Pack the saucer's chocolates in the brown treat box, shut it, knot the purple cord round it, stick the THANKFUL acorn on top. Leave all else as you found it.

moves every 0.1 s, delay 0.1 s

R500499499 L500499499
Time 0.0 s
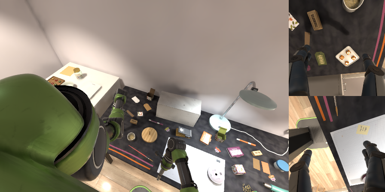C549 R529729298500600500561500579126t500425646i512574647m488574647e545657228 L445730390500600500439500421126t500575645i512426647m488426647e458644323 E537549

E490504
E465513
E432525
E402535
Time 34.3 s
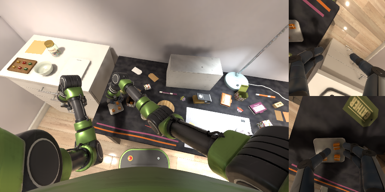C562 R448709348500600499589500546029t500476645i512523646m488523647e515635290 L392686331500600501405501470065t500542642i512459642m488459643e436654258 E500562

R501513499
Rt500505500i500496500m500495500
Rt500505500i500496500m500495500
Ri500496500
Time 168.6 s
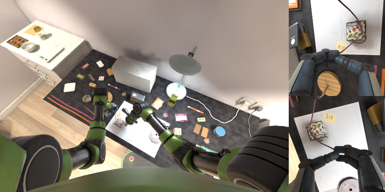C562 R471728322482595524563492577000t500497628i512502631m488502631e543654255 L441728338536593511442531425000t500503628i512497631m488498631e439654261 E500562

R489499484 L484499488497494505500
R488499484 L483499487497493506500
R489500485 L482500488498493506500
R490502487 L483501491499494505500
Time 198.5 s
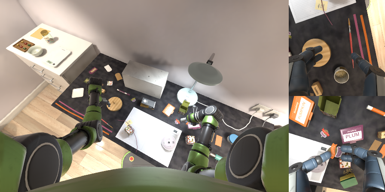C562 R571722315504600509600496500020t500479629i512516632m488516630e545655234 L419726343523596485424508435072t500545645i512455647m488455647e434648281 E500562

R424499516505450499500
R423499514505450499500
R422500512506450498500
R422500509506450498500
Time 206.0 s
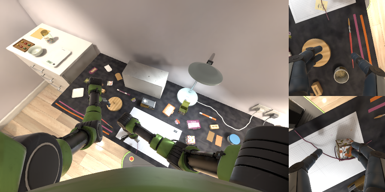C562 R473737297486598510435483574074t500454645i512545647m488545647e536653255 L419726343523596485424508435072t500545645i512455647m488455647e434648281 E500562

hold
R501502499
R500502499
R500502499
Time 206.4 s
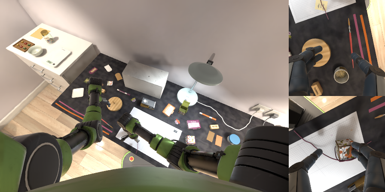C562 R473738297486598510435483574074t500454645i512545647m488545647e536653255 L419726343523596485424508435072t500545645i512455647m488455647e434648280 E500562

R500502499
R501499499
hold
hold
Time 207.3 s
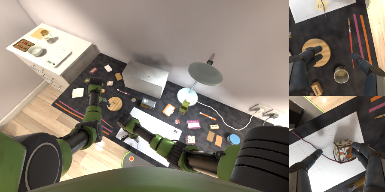C562 R473738296486598510435483574074t500454645i512545647m488545647e536653255 L419726343523596485424508435072t500545645i512455647m488455647e434648281 E500562

R505492500491498510500
R506492500488497514500
R506495500490497512500
R503497500494498507500
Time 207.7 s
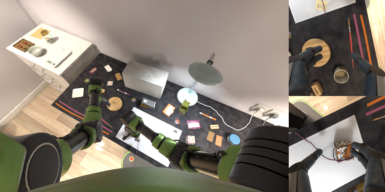C562 R474736296477597502435483574074t500454645i512545647m488545647e539654255 L419726343523596485424508435072t500545645i512455647m488455647e434648281 E500562

R501498499
hold
hold
hold
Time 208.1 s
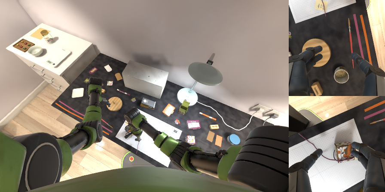C562 R474735296471596496435483574074t500454645i512545647m488545647e540654255 L419726343523596485424508435072t500545645i512455647m488455647e434648280 E500562

R502500498
R504501497
R505502496
R504503497
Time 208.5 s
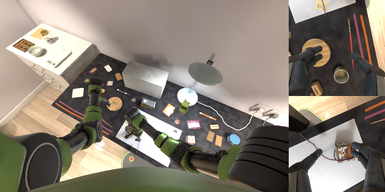C562 R475735296471596496435483574074t500454645i512545647m488545647e540654254 L419726343523596485424508435072t500545645i512455647m488455647e434648280 E500562

R503503497
R502503498
R501503499
R500503499
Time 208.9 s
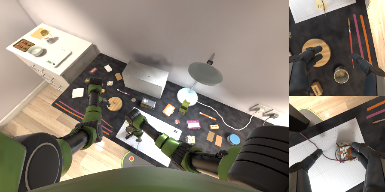C562 R476736295471596496435483574074t500454645i512545647m488545647e541654254 L419726343523596485424508435072t500545645i512455647m488455647e434648280 E500562

R500503500
R501503499
R501503499
hold
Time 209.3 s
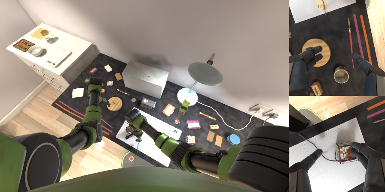C562 R476737296471596496435483574074t500454645i512545647m488545647e540654254 L419726343523596485424508435072t500545645i512455647m488455647e434648280 E500562

R501499499
R501499499
hold
hold
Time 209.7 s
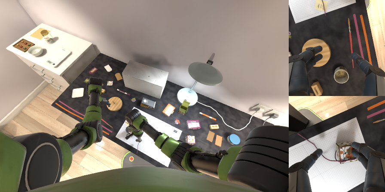C562 R476737296471596497435483574074t500454645i512545647m488545647e540654254 L419726343523596485424508435072t500545645i512455647m488455647e434648281 E500562

hold
Rm500499500
hold
R501500499499500501500
R501501499
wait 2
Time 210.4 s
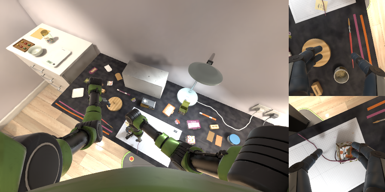C562 R476737296470595496435483574074t500454645i512545647m488545647e540654254 L419726343523596485424508435072t500545645i512455647m488455647e434648281 E500562

hold
Rm500498500
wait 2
R502483499502501503500
R503466498504503507500
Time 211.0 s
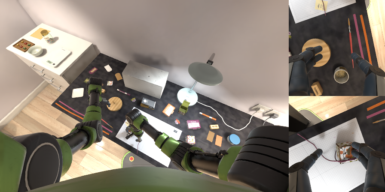C562 R476737296470595496435482574074t500454645i512545647m488545646e540654254 L419726343523596485424508435072t500545645i512455647m488455647e434648281 E500562

R507458498505509509500
R512461498504515508500m500501500
R517469498501523504500
R521475499497528501500
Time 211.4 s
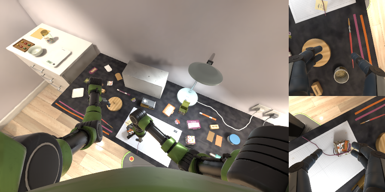C562 R478725295462592504445474579073t500454645i512545647m488544646e548655247 L419726343523596485424508435072t500545645i512455647m488455647e434648281 E500562

R523480500495532499500
R525484500493534497500
R526485500492535495500
R525486499491535494500
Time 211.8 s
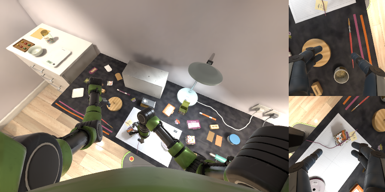C562 R485718296466593512477479595073t500454645i512545647m488544646e554655240 L419726343523596485424508435072t500545645i512455647m488455647e434648281 E500562

R525486499491535493500
R525486499491535492500
R525486500492535492500
R524487500494533493500
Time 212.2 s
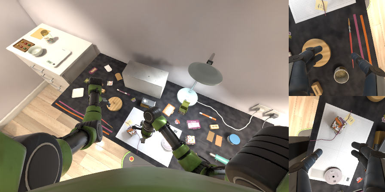C562 R494714296480597513516490598073t500454645i512545647m488544646e557655235 L419726343523596485424508435072t500545645i512455647m488455647e434648281 E500562

R517491499496524495500
R509494499498513497500
hold
hold
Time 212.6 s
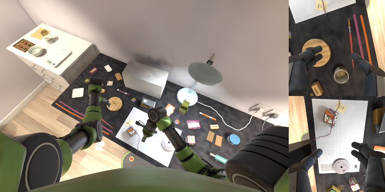C562 R499711296489599513540493591073t500454645i512545647m488544646e559654232 L419726343523596485424508435072t500545645i512455647m488455647e434648281 E500562

hold
hold
R497505496498508500500t500509490i500492490m500491489 L508500495502497502500t500492490i500508490m500508490
R494510494497517500500t500513484i500488485m500488484 L516501492505495504500t500488484i500512485m500512485
R492513492496524500500t500512486i500488486m500489486 L522503488506493505500t500488486i500511486m500511486
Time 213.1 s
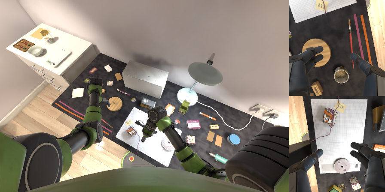C562 R499711296490599512544494590062t500459641i512539642m488538641e559654232 L420726342522596486425508434062t500540641i512461642m488461642e435648280 E500562

R492514491496526500500t500511492i500490492m500490493 L524503488507493505500t500489492i500510492m500510492
R491514491495526499500t500511497i500490497m500489498 L524503488507492504500t500489497i500510497m500510497
R491514491495526499500t500511499i500490499m500489499 L525503488508492504500t500494499i500510499m500510499
R491514491496527499500t500502499i500498499m500499499 L524503488508492503500t500495500i500506500m500506500
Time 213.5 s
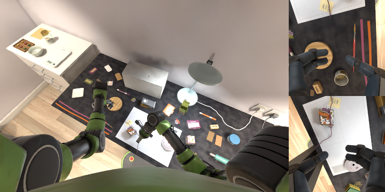C562 R496716293494599509568497573034t500474630i512526631m488525631e560654230 L427728339517598496430509429035t500526630i512474631m488474631e438651272 E500562

R491514491496527499500t500504499i500496499m500498499 L524503488508492503500t500499500i500501500m500501500
R491515491497527499500t500502500i500498500m500499500 L524503488507492503500t500495498i500502499m500502499
R491514491497526499500t500503500i500498500m500497500 L524503488505492503500t500498499
R491514491498526499500t500503498i500498499m500497499 L524503488504492502500t500495498i500504498m500504498
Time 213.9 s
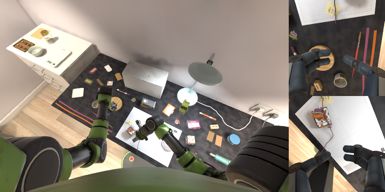C562 R493721291498600506587499549026t500478629i512521630m488522630e563653229 L435729336513599506437513424027t500522629i512478630m488478630e440654262 E500562

R491514491498526498500t500500501i500500501m500500501 L524503489504492502500t500501501i500500501m500500501
R490515491498527498500t500502500i500498500m500499500 L524503489504492502500t500498500i500502500m500502500
R490515491498527498500t500501502i500498501m500498501 L524504489504493502500t500501501i500499501m500499501
R491515491498526498500t500501500i500499500m500498500 L524504489504493501500t500501501
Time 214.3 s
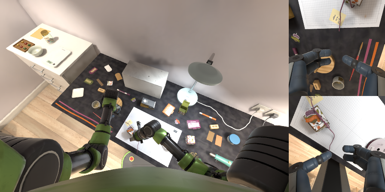C562 R490726288502600503598497520023t500480629i512520631m488521630e565653229 L443730332510599511444515419023t500520629i512480630m488480630e441655257 E500562

R491514491499526498500t500503499i500497499m500497499 L523505489504493501500t500497501i500504500m500504500
R491515492499525497500t500501500i500499500m500499500 L522507489503493501500t500496500m500505500
R491517492499524497500t500503500i500496500m500496500 L521510490502494501500t500498500i500502500m500502500
R492519493499522498500t500501500i500499500m500499500 L520514491499495501500t500497498i500502499m500502499
